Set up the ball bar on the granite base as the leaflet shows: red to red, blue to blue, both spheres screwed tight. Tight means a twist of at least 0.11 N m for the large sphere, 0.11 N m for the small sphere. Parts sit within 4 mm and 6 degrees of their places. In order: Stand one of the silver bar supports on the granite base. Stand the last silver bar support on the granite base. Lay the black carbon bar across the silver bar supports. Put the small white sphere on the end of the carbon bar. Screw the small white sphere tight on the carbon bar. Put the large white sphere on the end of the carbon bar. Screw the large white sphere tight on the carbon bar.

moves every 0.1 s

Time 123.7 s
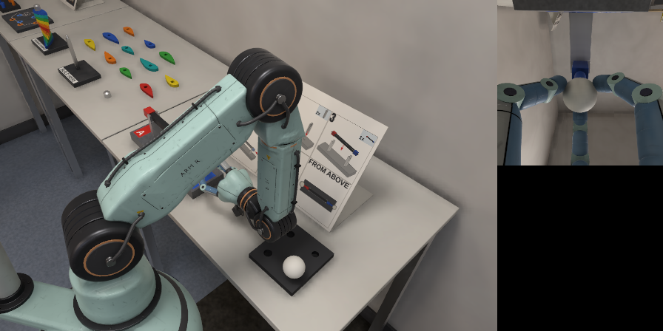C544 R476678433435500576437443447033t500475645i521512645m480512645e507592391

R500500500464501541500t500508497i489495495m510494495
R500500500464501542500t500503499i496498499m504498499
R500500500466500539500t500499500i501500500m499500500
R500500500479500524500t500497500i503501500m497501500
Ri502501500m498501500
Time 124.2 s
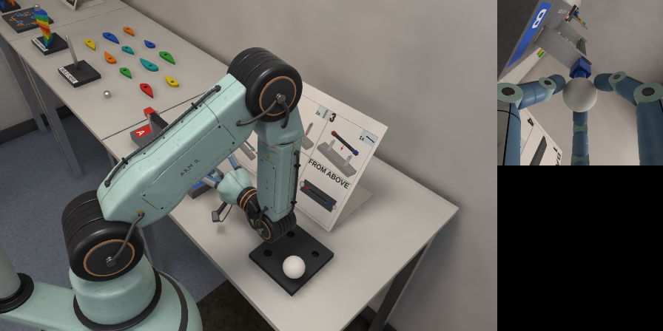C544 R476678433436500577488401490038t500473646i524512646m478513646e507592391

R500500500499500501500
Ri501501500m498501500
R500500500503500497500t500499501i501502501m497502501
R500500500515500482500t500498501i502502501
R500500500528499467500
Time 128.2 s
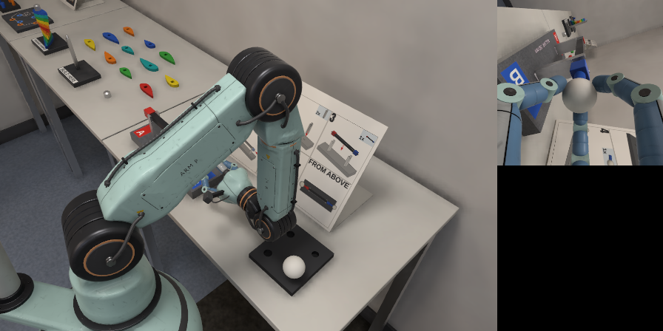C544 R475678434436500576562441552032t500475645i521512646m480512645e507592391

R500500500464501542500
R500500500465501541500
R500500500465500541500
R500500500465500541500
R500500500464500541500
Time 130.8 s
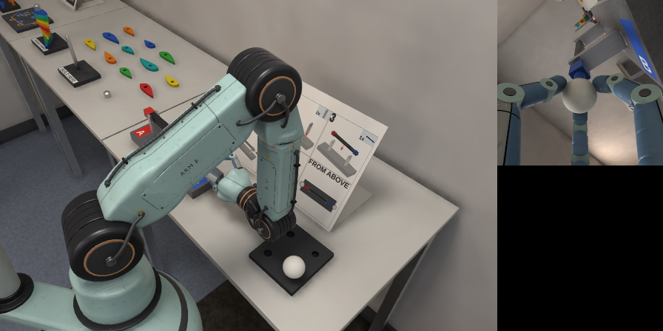C544 R475678434436500576429537440032t500475645i521512646m480512645e507592391

R500500500483500519500
R500500500483500519500
R500500500484501519500
R500500500483501519500
R500500500483500519500
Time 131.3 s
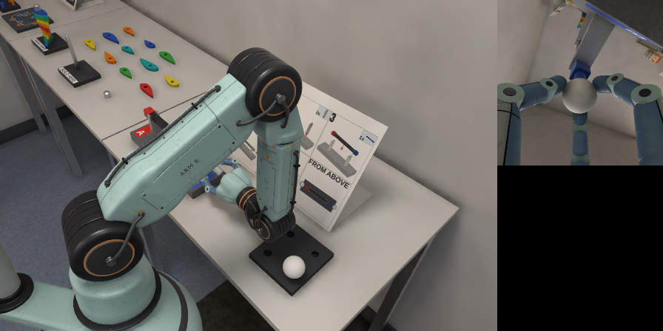C544 R475678434436500577424489436032t500475645i521512646m480512645e507592391

R500500500483500519500
R500500500484500519500
R500500500484500519500
R500501500483500519500
R500500500483500519500m512490494
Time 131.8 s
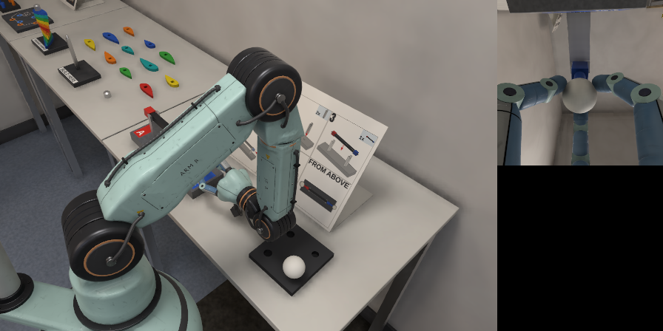C544 R475678434436500577435447445032t500475645i521511646m480512645e507592391

R500500500484500518500
R500500500488500514500i483494492m511490494
R500500500505500494500
hold
hold
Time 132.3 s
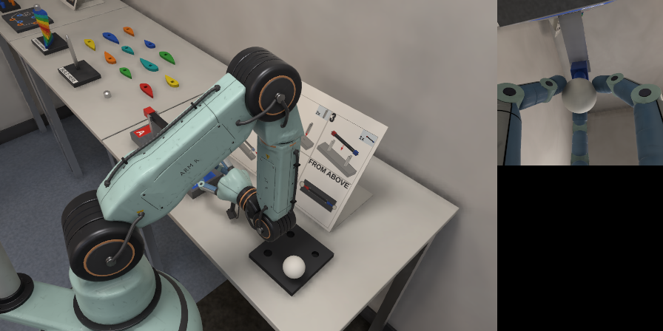C544 R475678434436500577442434451032t500475645i520512645m480511645e507592391

hold
Ri485493493
R500500500499500501500
R500500500497500503500
R500500500496500505500
R500500500495500506500
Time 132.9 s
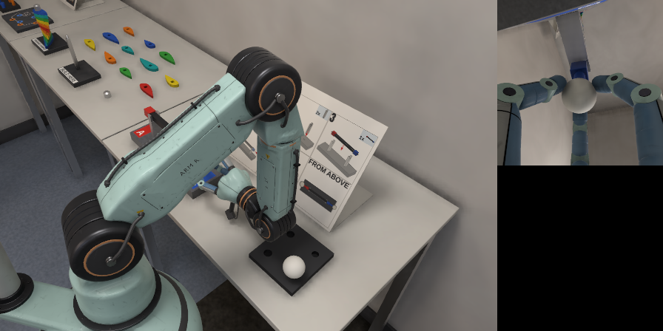C544 R475678434436500577445431454032t500475645i521511645m480511645e507592391

R500500500495500506500
R500500500495500506500
R500500500495500505500
R500500499496500504500
R500500500500500500500i483495493m510489495
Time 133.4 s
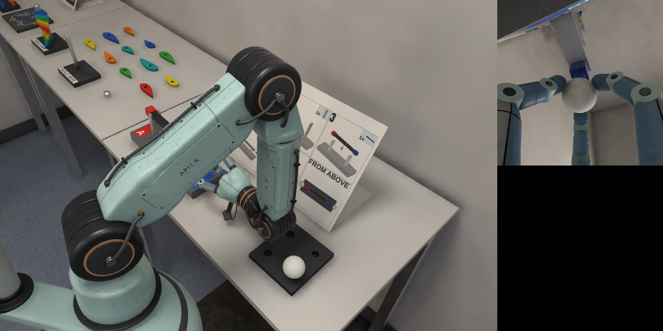C544 R475678434436500577452422460032t500475645i522510645m481512645e507591391

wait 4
Rt500510497i485495494m509491495
Rt500504499i493498498m504495498
Rt500499500i501500500m499500500
Rt500498500i502501500m498501500
Rt500496500i503502500m496502500
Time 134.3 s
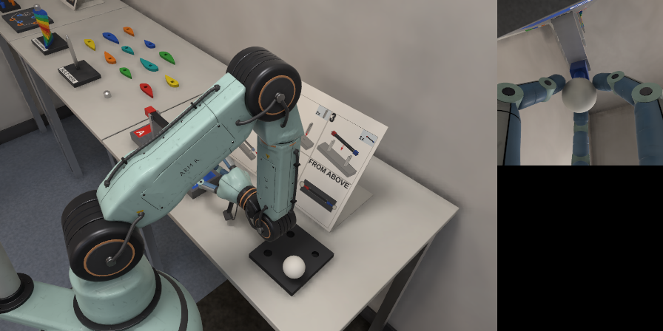C544 R475678434436500577451423459035t500473646i523511646m480513645e507591391

Rt500496500i503503500
Rt500498500
Rt500499500i503503500m496502501
Rt500498500m496502501
hold
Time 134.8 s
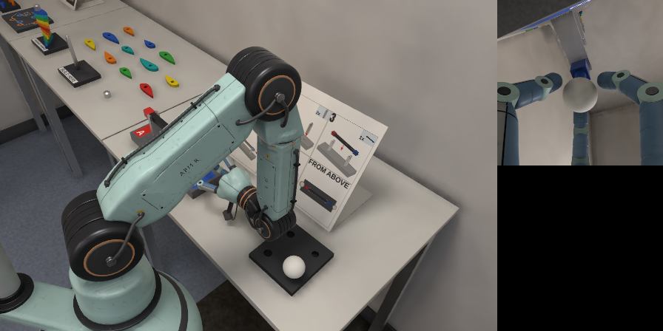C544 R475678434436500577451423459046t500469646i527515646m474516646e507591391

Rt500498501i501502501m497501501
hold
Rm499500500
Rt500498500i502501500m498501500
R502500498t500494500i505503500m494503500
R504500495
R509500489500499499500m496502500
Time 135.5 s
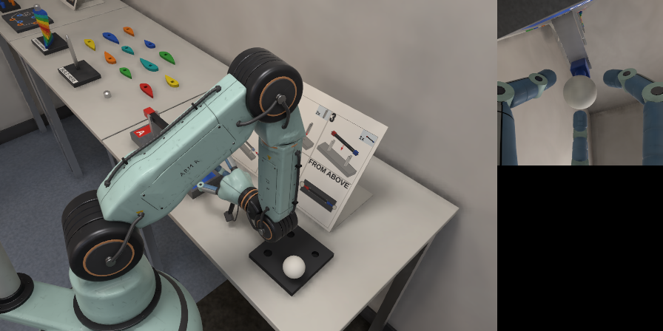C544 R477678432435500576451423459060t500462647i533519647m467519647e507591390

R514499483499498497500
R517498477497496492500
R518497473495494488500
R518497470493491483500
R519497470491489478500
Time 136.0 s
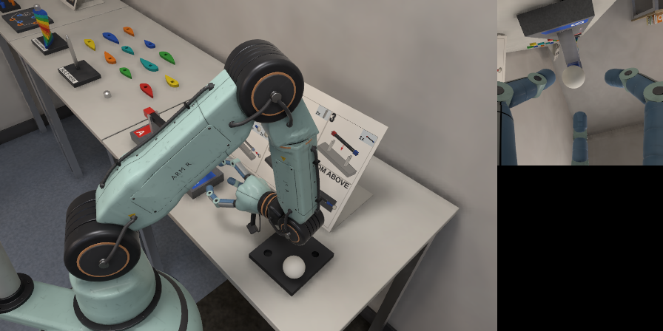C544 R486677418430522568439432459062t500461647i533519647m466519647e506582379

R520497470490489475500
R522496470489489474500
R524497469488489473500
R526497467488488473500
R526498465488488474500
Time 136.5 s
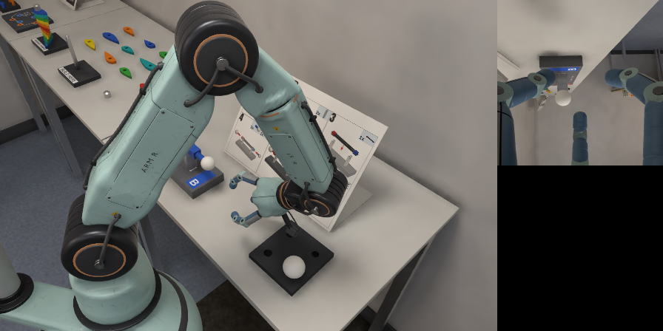C544 R499677399440567545420458457062t500461647i533519647m466520647e489564371

R526499463487488474500
R526500462487487474500
R527501462487486475500
R528500462488486475500
R530500463488486474500
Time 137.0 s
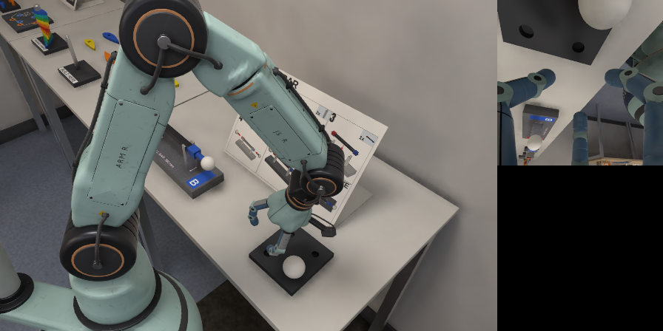C544 R515678377473595515419486444062t500461647i533520647m466520647e474555367

R527500469489487477500
R525499475491489480500
R519500483493492485500
R512501490495495490500
R506501496497497494500
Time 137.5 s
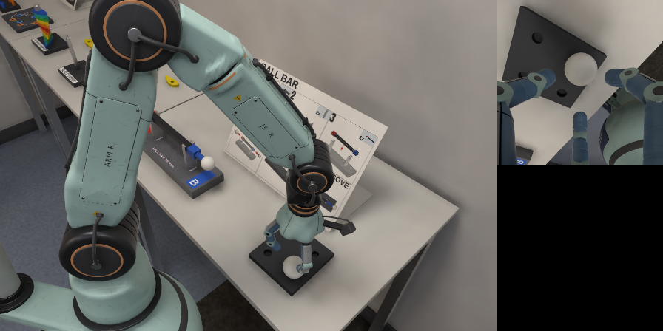C544 R525678366498600501426499433062t500461647i533519647m466520647e467552365

hold
hold
R500505499
R500511499
R500518500
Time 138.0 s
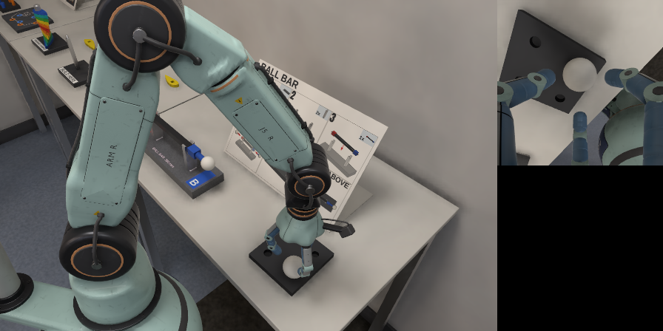C544 R526682366500600500426500432062t500461647i533519647m466520647e468552366

R500524501
R500524500
R499521500
R499514500
R500508500
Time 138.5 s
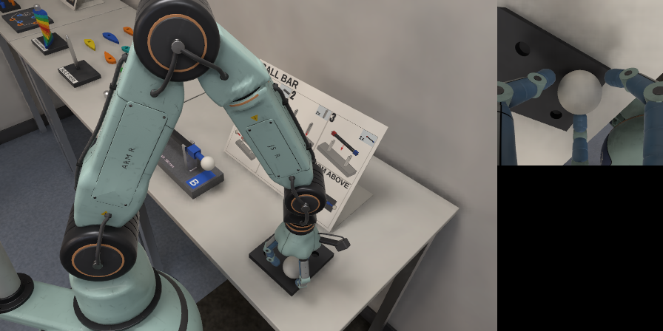C544 R526693366500600500426500432062t500461647i533519647m466520647e478557367

hold
hold
Rt500506500i495497500m505497500
hold
Rt500506500i495497500m505497500
Rt500506500i495497500m505497500
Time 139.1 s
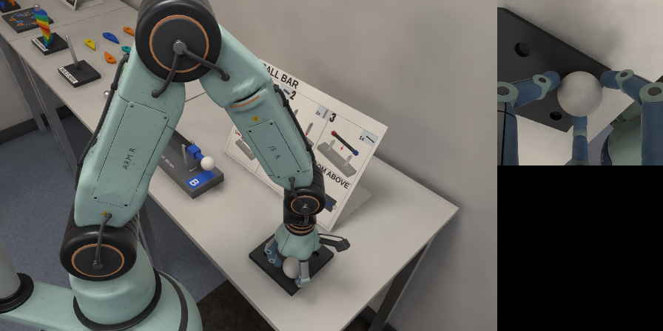C544 R526693366500600500426500432051t500467647i529517647m471517647e478557367

Rt500506500i495497500m505497500
Rt500501500i498499500m505497500
Rt500505498i493496498m506496498
Rt500510496i487492495m512493495
Rt500515494i482489492m517490492
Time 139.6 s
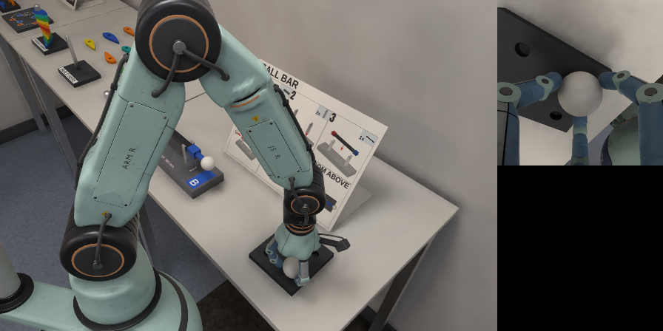C544 R526693366500600500426500432046t500469647i527516647m473515647e478557367

hold
hold
R500497500
R500493500
R500487500
R500481500
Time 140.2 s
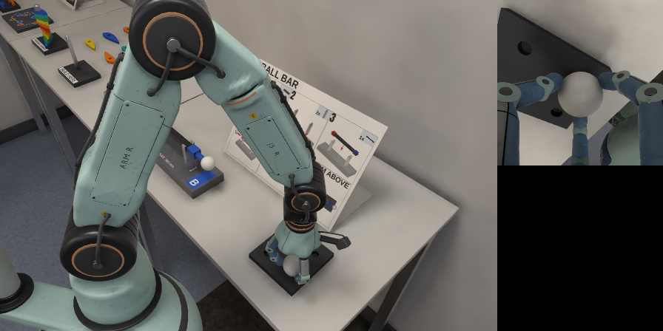C544 R526690366500600500427500432045t500470646i526515647m474515646e476556367

R501472501
R501463501
R500458500501500501500
R501454500
R500456499
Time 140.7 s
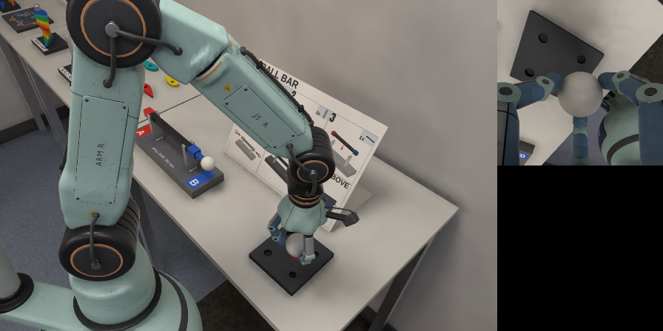C544 R526669366500600501426501432045t500470646i526515647m474515646e460550364

R499463500499500500500
R499474500
R500484500
R501492500
R500497500
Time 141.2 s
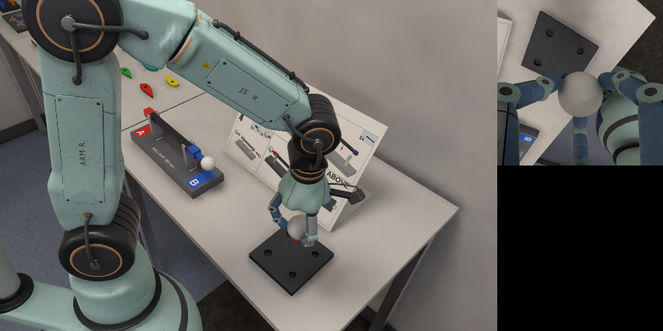C544 R526657366500600500426500432045t500470646i526515647m474515646e452548363

hold
hold
hold
B501502501
B503505502
B504508502
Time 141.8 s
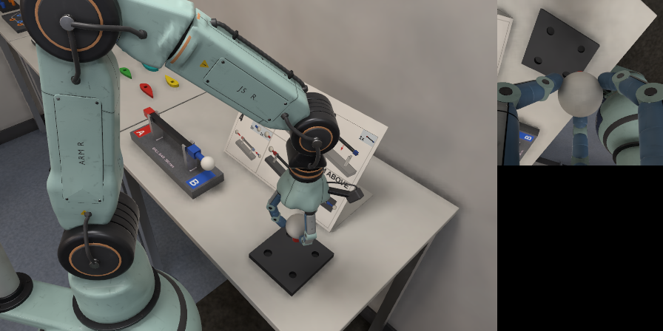C544 R524656367500600500427500432045t500470646i526515647m474515646e451548364

B506512503
B508515505
B510518506
B511521507
B512524508
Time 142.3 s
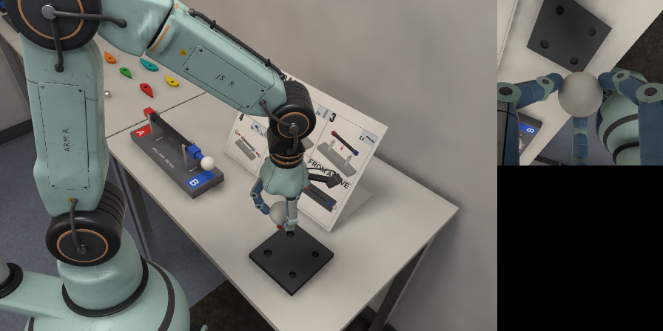C544 R516656376500600500428500430045t500470646i526515647m474515646e443548371

B514526508
B515529509
B516531510
B517533511
B518534511
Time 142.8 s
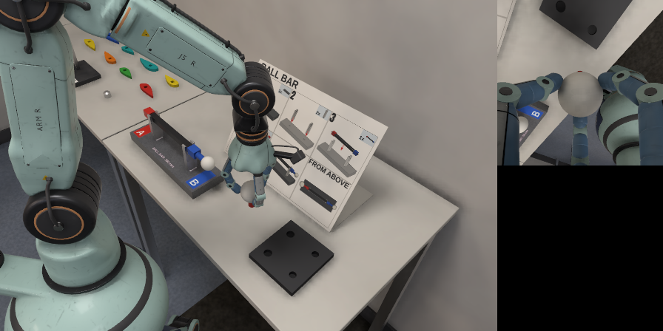C544 R501656391500600500431500428045t500470646i526515647m474515646e429548383

B519536512
B519537512
R500500500 B520538512
B520539512
B520539513
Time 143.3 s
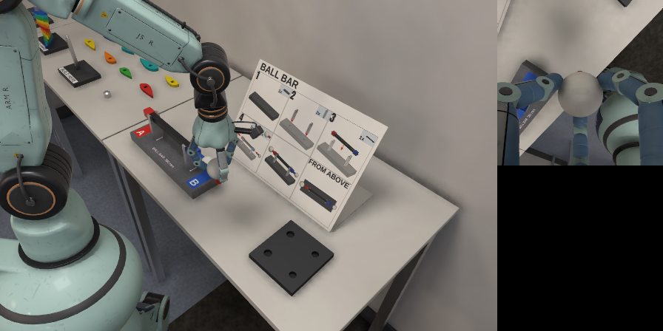C544 R481657410500600500434500425045t500470646i526515647m474515646e410548397

B520539513
B520539512
B520538512
B519536512
B518535512
